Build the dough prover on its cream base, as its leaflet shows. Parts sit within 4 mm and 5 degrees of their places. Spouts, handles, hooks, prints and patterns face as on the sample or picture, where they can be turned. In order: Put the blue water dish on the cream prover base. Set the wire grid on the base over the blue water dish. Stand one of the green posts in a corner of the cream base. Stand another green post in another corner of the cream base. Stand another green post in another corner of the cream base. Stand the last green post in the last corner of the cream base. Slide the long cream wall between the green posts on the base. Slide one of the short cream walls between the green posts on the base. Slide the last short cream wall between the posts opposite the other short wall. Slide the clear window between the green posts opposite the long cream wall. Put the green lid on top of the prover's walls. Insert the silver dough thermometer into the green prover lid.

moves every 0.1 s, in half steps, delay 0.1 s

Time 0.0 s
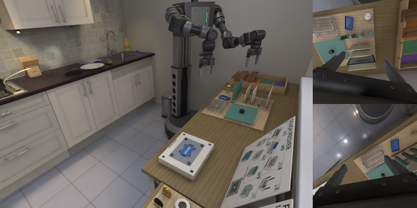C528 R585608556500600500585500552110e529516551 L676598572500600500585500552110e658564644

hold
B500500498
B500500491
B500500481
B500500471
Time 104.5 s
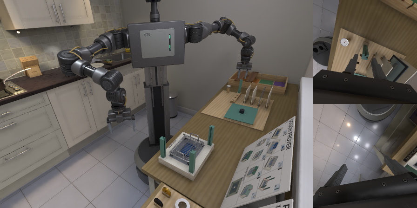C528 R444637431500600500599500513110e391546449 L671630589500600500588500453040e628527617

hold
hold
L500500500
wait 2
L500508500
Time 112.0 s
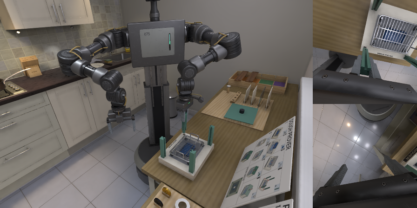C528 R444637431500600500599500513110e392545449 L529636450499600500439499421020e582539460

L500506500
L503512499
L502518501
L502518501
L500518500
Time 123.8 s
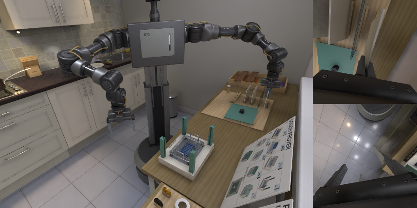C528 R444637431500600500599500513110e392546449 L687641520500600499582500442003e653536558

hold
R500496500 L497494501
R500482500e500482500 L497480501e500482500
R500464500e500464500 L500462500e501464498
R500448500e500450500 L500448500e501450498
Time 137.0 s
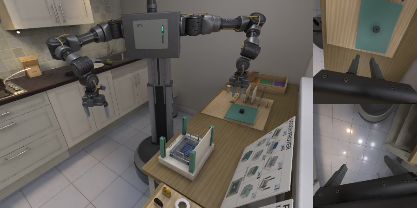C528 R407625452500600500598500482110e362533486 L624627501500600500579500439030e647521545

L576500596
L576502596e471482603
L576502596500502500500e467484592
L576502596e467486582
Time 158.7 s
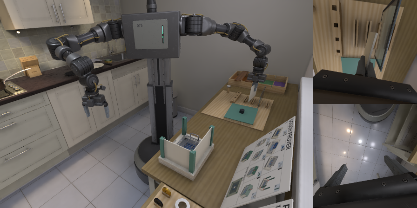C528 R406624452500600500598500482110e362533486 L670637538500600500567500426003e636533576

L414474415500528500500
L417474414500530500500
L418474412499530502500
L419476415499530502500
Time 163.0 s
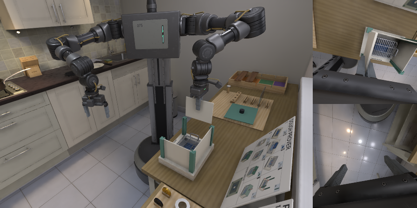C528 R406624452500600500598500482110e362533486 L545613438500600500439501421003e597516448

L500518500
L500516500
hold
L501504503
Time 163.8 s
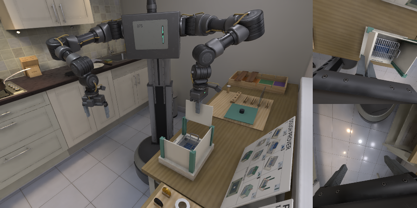C528 R406624452500600500598500482110e362534486 L545617438500600500439500420003e596517448

L500520500
L500540500
L500558500
L499574502
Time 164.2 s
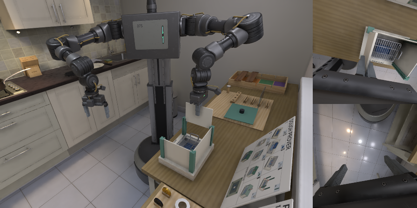C528 R406624452500600500598500482110e362534486 L545623438501600500439501420003e595522447

L500580500
L500578500e486548498
L500570500
L499554502
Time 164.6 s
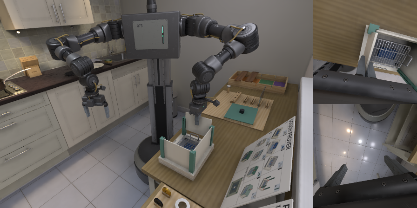C528 R406624452500600500598500482110e362533486 L545638438501600501439501421003e592532447

L499542502
L500528500
L500522500
hold
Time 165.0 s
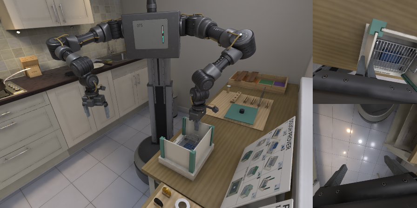C528 R406625452500600500598500482110e362533486 L545645438500600500439500421003e591537447

hold
hold
L500502500500500500519
hold
hold
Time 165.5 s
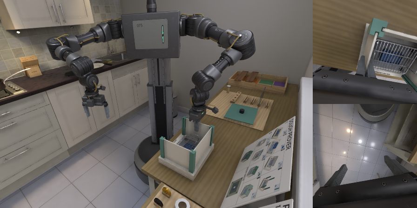C528 R406624452500600500598500482110e362533486 L545645438500600500439500421004e591537447

hold
hold
hold
hold
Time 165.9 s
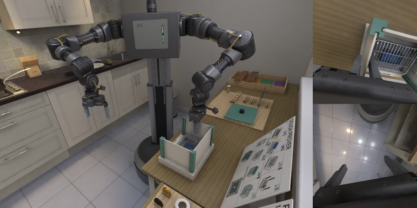C528 R406625452500600500598500482110e362533486 L545646438500600500439500421022e591537447

hold
L500486500
L500470500
L500444500
L501424503
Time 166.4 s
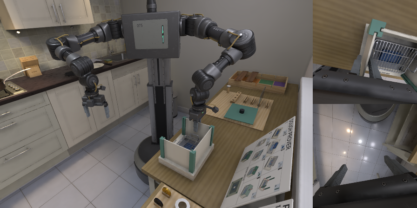C528 R406625452500600500598500482110e362533486 L545642438500600500439500421022e592534447

L507412505500498500500e519438502
L516416513500496500508
L536436527500490500500
L556460542500484500500
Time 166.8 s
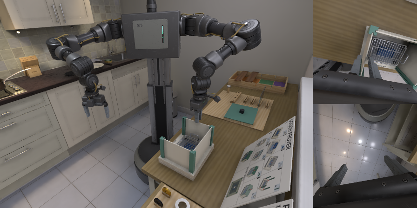C528 R406625452500600500598500482110e362533486 L546626439500600500441500419025e598523449

L580482558500476500500
L593496568502472501500
L603504575502470501500
L604506577501468498500
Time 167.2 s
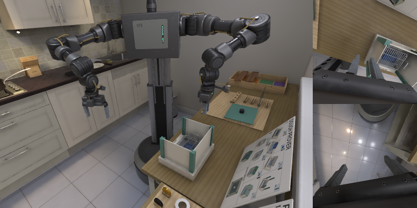C528 R406625452500600500598500482110e362533486 L562623450500600500454500411030e616522461

L602504576501468498500e593496599
L600504576500468500500e589504617
L600502576500470500500e588510634
L604504577500470500500e576506642
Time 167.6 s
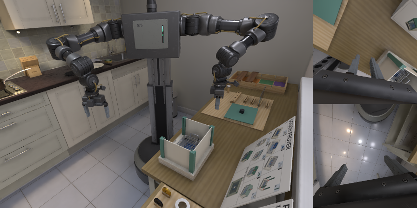C528 R406625452500600500598500482110e362533486 L582624464500600500474500403030e634523483

L605504575500470500500e565498648
L603504575500468500500
L600502576501468498500
L600502576501470498500
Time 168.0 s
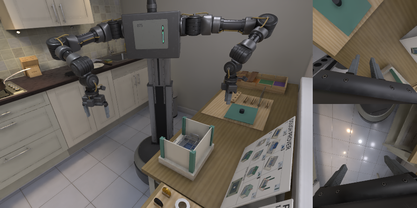C528 R407624452500600500598500482110e362533486 L602624478500600500495500400030e645523512

L600504576500470500500
L603504575500470500500e503494640
L603504575500468500500
L601504574500468500500
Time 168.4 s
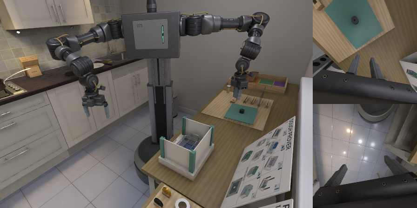C528 R406624452500600500598500482110e362533486 L622625493500600500515500401030e647521539

L602504576500468500500
L600502576501470498500e481492590
L603502575501470498500
L603504575500470500500
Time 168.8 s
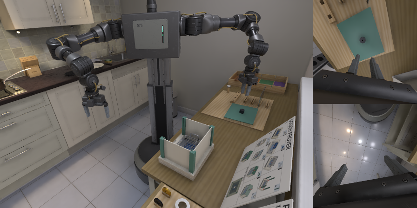C528 R406625452500600500598500482110e362533486 L641626507500600500535500406030e644519557

L603504575498470499500
L600504576501468498500
L600502576501468498500e490502528
L601502574500468500500e495508517
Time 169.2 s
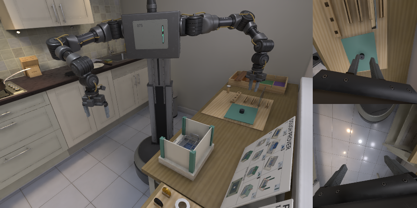C528 R407624452500600500598500482110e362533486 L661627521500600500554500416030e642518564

L601504574498470499500e498512510
L603504575501470498500e504520495
L597504572501470498500e506526487
L588508564501472498500e508530475
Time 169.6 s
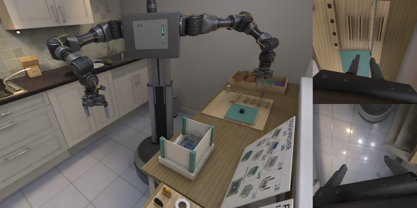C528 R406624452500600500598500482110e362533486 L681627535500600500570500428030e642521564

L568522549501480498500
L547538533501486498500
L524540515
L508536506
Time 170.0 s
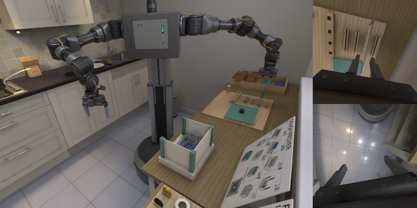C528 R406624452500600500598500482110e362533486 L693632544500600500579500438030e643529558

L502520501
L499508502
L500500500500500500500
hold
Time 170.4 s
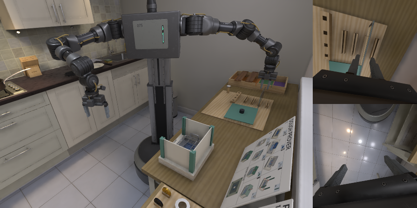C528 R406624452500600500598500482110e362533486 L694636544500600500579500438030e643531557

L500500500
hold
hold
hold
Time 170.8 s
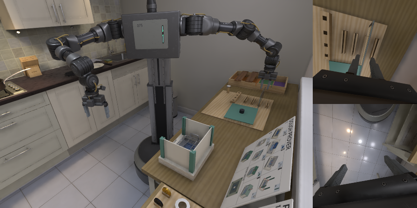C528 R407624452500600500598500482110e362533486 L694636544500600500579500438030e643531557

L500508500
L501520498e499526491
L501540498e498548484
L503554499e491574475
L504562500e485592459
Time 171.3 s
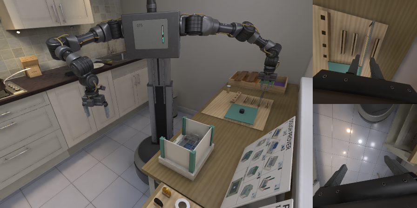C528 R406625452500600500598500482110e362533486 L694641544500600500579500438030e643539554

L503556499e486594442
L502544501e486574426
L492530499e494550423
L490514498502500501500e497524446
